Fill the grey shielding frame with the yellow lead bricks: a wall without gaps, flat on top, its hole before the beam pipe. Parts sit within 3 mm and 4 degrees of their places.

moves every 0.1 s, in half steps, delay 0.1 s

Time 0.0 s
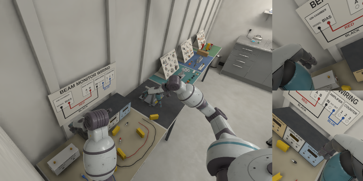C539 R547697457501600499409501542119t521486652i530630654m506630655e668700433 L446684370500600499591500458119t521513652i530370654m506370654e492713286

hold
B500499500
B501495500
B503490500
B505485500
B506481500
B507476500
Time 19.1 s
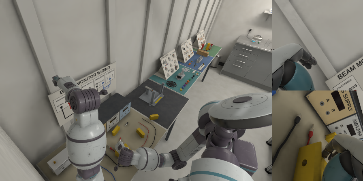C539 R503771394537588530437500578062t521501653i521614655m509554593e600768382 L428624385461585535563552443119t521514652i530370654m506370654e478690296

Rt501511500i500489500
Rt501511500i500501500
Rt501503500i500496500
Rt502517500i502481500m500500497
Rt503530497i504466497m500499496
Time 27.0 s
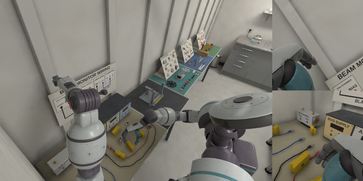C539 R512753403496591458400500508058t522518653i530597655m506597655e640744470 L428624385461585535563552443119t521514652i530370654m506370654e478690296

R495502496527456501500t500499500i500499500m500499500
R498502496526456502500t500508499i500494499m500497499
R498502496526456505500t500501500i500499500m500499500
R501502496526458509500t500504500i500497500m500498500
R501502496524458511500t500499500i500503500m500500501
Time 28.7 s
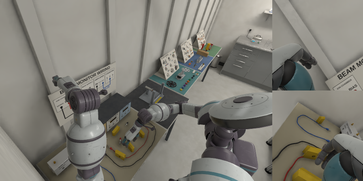C539 R512755403497600504423500437051t522523653i530594654m506594654e622730483 L428624385461585535563552443119t521514652i530370654m506370654e478690296

R500540500t499510500i500489500m500489500
R500538500t499509500i500489500m500489500
R500530500t500509500i500489500m500489500
R500520500t500508500i500498500m500499500
R502514501t501509497i500493497m500497498
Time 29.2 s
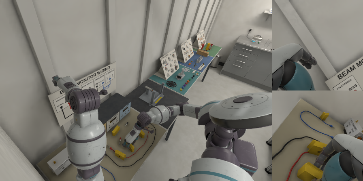C539 R513765403497600504423500436021t521536653i530578655m506578655e625732481 L428624385461585535563552443119t521514652i530370654m506370654e478690296

Rt503523492i499486494m501493496
Rt504533486i499478491m501488494
Rt504532487
Rt504533487i500476491m500486495
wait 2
R500492500
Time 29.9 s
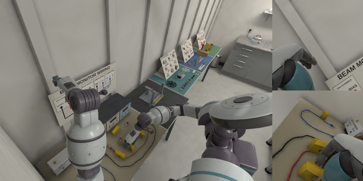C539 R513766403497600504423500436018t521538652i530577654m506578654e625733481 L428624385461585535563552443119t521514652i530370654m506370654e478690296

R500482500
R500474500
R500470500
R501478498
R501488498
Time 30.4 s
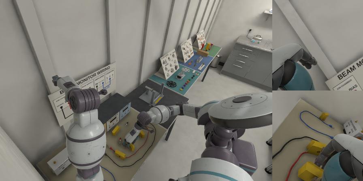C539 R513763403497600504423500436018t521538653i531576654m506577655e624732481 L428624385461585535563552443119t521514652i530370654m506370654e478690296

hold
hold
R500476500
R501458498500498500500
R503438500500492500500
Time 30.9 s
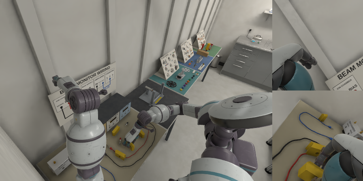C539 R512760403497600504423500436018t521538653i531576654m506577655e624731482 L428624385461585535563552443119t521514652i530370654m506370654e478690296

R508440503500488500500
R514452521500482500500
R527470541500476500500
R542480567500472500500
R554488584501470498500
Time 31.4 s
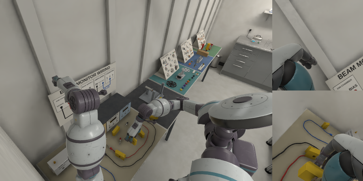C539 R516749409495600503435499424018t521538653i531576654m506577655e623723488 L428624385461585535563552443119t521514652i530370654m506370654e478690296

R560492593500466497500
R561492594498464499500
R559492595500464500500
R559492595501466498500
R560492596500466497500
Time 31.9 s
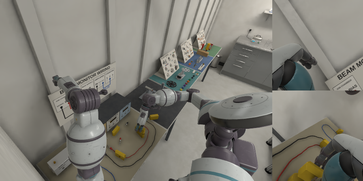C539 R532748434494600501462499407018t521538653i531576654m506577655e643707499 L428624385461585535563552443119t521514652i530370654m506370654e478690296

R560492596500464497500
R560492596501464498500
R560492596502464497500
R560490596502464497500
R561492594501464498500
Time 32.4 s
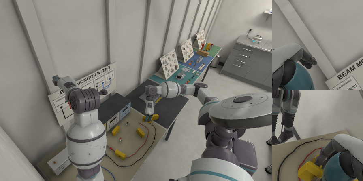C539 R548747460493600499495499400018t521538653i531576654m506577655e657693503 L428624385461585535563552443119t521514652i530370654m506370654e478690296

R560492596502464497500
R562492597502464497500
R560490596502466497500
R561490594501466496500
R561490594502464497500
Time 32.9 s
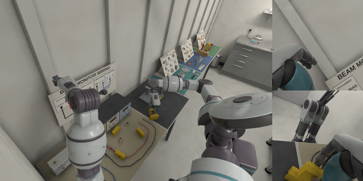C539 R564746486494600496528498404018t521538653i531576654m506577655e664683504 L428624385461585535563552443119t521514652i530370654m506370654e478690296

R562490597502464497500
R560490596502464497500
R561490594502464497500
R561490594502464497500
R558490592502466497500
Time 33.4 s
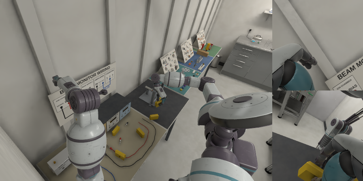C539 R580745511495600494558498419018t521538653i531576654m506577655e667678505 L428624385461585535563552443119t521514652i530370654m506370654e478690296

R539490577504474498500e498486503
R520490560504482498500e490482507
R511492551504484498500e483474510
R508494549502486497500e480472510
R496490545503490500500e476476509
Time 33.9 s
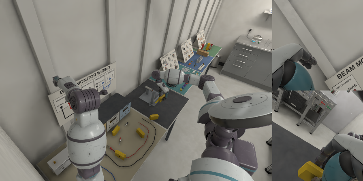C539 R587745530497600493574498433018t522538653i531576654m506577655e665674506 L428625385461585535563552443119t521514652i530370654m506370654e478690296

R488494536501492498500t504534486i498478491e467484510
R482494534501494498500e464486511
R481494535503496500500e466486509
R477496537503494500500e461488508
R467498543502494501500e446492509
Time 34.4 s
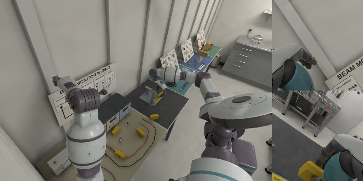C539 R583745539498600493578497437018t522538653i529577654m505577655e656670509 L428625386461585535563552443119t521514652i530370654m506370654e478690296

R463510542502494501500e438500508
R468526526e452508504
R481540505503498500500e472514501
R493536492e487514500
R499522492e494508501
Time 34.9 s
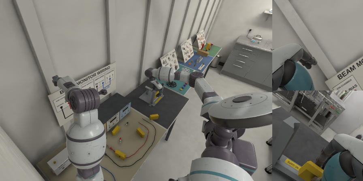C539 R575753547498600493580498441018t522538653i529577654m505576654e643671510 L428625386461585535563552443119t521514652i530370654m506370654e478690296

R502504494
hold
hold
hold
hold
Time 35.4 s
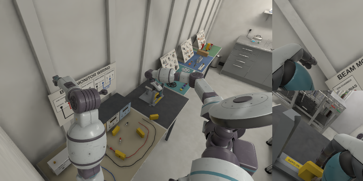C539 R575756547498600494580498441018t522538653i529577654m505576654e643672510 L428624385461585535563552443119t521514652i530370654m506370654e478690296

hold
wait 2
R502492497500498500500
R499494494
R498498493501498498500
R497500490t503534486
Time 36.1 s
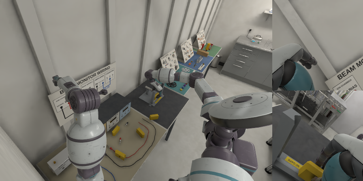C539 R575756546498600494581498441018t522538653i529577654m505576654e643672510 L428624385461585535563552443119t521514652i530370654m506370654e478690296

R497498490500496500500
R496498492
R496498492502498501500
R497498490503498500500
R499498492
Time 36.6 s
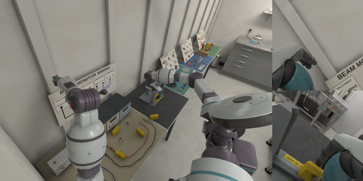C539 R574758544498600495582498443018t521538653i529577654m505577654e643673510 L428624385461585535563552443119t521514652i530370654m506370654e478690296

R499500494500498500500
R498502496
R498502496t501534486
R500500497
hold
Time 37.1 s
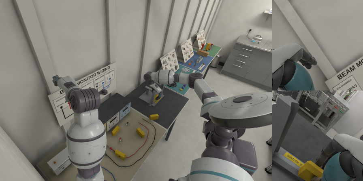C539 R574760544499600495583499444018t522537653i529577654m505576654e642673509 L428624386461585535563552443119t521514652i530370654m506370654e478690296

R501498496
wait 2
R499502494t500523492i500485495m501492497
Rt500506499i500497499m500498499
R501500496t500499500i500501500m500501500
R500498497
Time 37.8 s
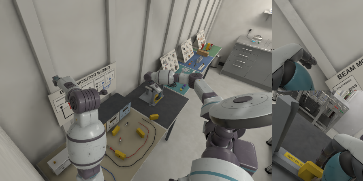C539 R574760544498600495583499444020t522536653i529577654m506576654e642673509 L428624385461585535563552443119t521514652i530370654m506370654e478690296

R500498497i500501500m500501500
R500494497t499501500i500501500m500501500
R501476498t499498499i500504500m500504500
R503458502t499495499i500508500m500509500
R515452514t499491499i501511500m500511500
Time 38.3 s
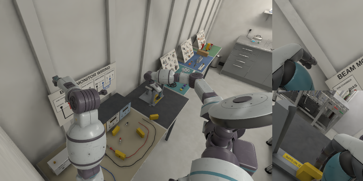C539 R574757543499600495583498444026t522533653i529580654m505579654e643673510 L428624385461585535563552443119t521514652i530370654m506370654e478690296

R527458518t500489500i501512500m500512500
R538472496500504500500t500492501i501509500m500509500
R545484467500506500500
R553490440500508500500
R552492419500512500500
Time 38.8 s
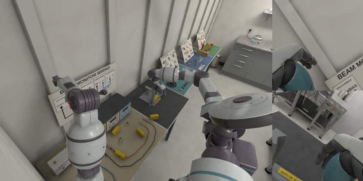C539 R582749542498600496582499442051t521522653i530594654m505593654e653668509 L428625385461585535563552443119t521514652i530370654m506370654e478690296

R530496405497520500500
R502500398497526500500
R473502399497530500500
R454504405497534500500
R447504407496536502500e490500503
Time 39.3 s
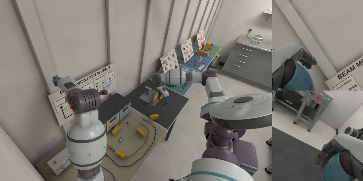C539 R585748515497600498567500425052t521521653i530594654m505594654e667663507 L428624385461585535563552443119t521514652i530370654m506370654e478690296

R446504406496534502500e490500503
R447502404496534502500e488502503
R449504406498534503500
R454508418498532503500
R461514433498528503500
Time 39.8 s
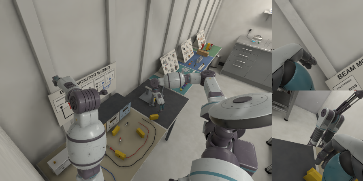C539 R571749490496600499540501408052t521521653i530594654m505594654e664664508 L428624385461585535563552443119t521514652i530370654m506370654e478690296

R476524459499522502500
R489530482497516500500
R495520494496510502500
hold
hold
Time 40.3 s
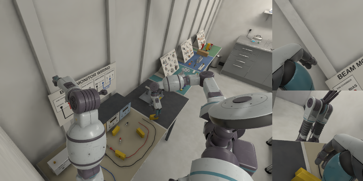C539 R567754482496600499525500403052t521521653i530594654m505594654e663666508 L428624385461585535563552443119t521514652i530370654m506370654e478690296

hold
R501502498
R500502500
R499502502
R499502502
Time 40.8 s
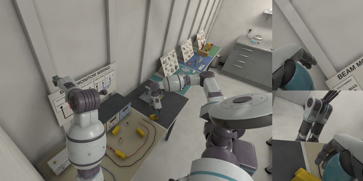C539 R567754482495600498525499403052t521521653i530594654m505594654e663666508 L428624385461585535563552443119t521514652i530370654m506370654e478690296

hold
hold
hold
R497512500t500506500i500497500m500496500
R497524500503500500500t500509500i500494500m500493500
R497534500t500512500i500491500m500490500
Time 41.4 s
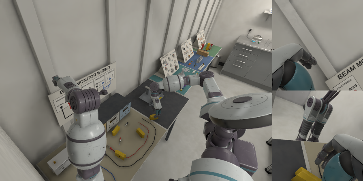C539 R567755482495600498525499403051t521522653i530594654m505593654e663666508 L428624385461585535563552443119t521514652i530370654m506370654e478690296

R497538500t500512500i500490500m500489500
R499536502500502500500t500511500i500489500m500489500
R500528500t500510500i500489500m500489500
R501518498t500498500i500490500m500495500
R500512500t501511496i500496498m501496498
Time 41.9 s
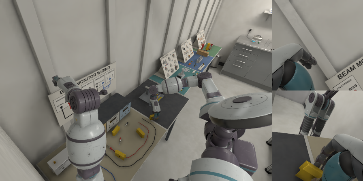C539 R566765483496600499524500403021t521537654i530579655m505579655e660669508 L428624385461585535563552443119t521514652i530370654m506370654e478690296

Rt503526490i500489495m501493496
R500506503t505538485i499483492m501490495
hold
Ri499481493m500488495
hold
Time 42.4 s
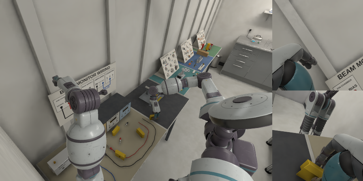C539 R566766483495600499524500403018t521539653i529578653m506578654e660670508 L428624385461585535563552443119t521514652i530370654m506370654e478690296

R500502500500500500500
R500500500
R500486500
R501468498500504500500
R498450499500516500500
R502444501500528500500
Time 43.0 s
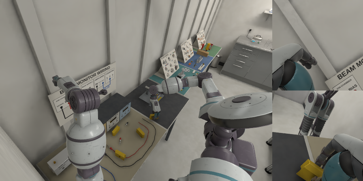C539 R566763483495600499522500402018t522539653i529578654m505578654e661669508 L428624386461585535563552443119t521514652i530370654m506370654e478690296

R510446513500540500500
R518456526499550502500
R522468544500556503500
R529480557499560502500
R532484564499562502500
